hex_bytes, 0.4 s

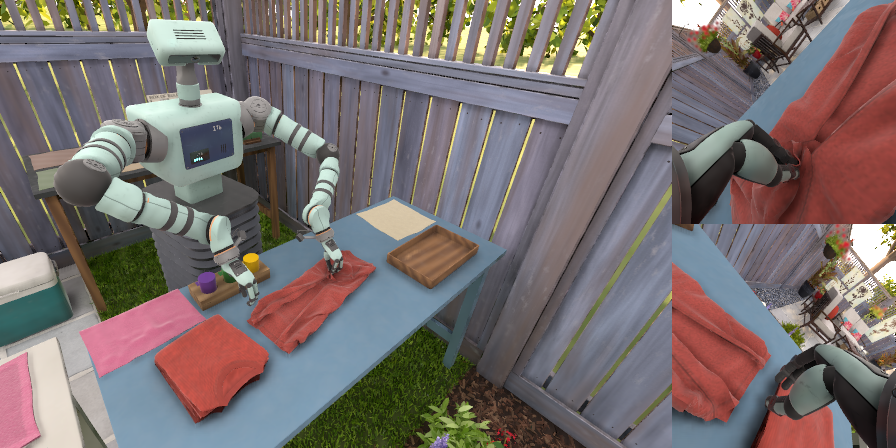R -209 653 655, 0 100 0, 74 0 -67, 19, tips 13 24 105, 18 55 105, 3 55 105. L 21 745 884, -1 100 0, -74 -1 67, 0, tips 12 -31 105, 17 -41 105, 3 -39 106. Base. Camera 775, 2 53 85, 100 -4 0

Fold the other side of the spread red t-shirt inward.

800800800800800800C3C8008008008008008008008008007FB7E97ED800800800FFF8067F37F7800800800800800800800800800
